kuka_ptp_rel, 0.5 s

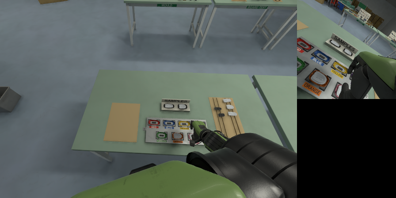R joints -42 39 118 -43 55, 270 -327 96, 1 5 -100, 94 -33 -1, 16, tips 17 25 106, 17 69 107, 7 43 74, -10 40 66. Torso joints 863. Base. Camera 117 -21 822, 52 -16 -84, -29 -96 0

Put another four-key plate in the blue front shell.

PTP_REL {A1 -4.60, A2 8.95, A3 -19.53, A4 22.84, A5 9.45}
GRIP(16.1)
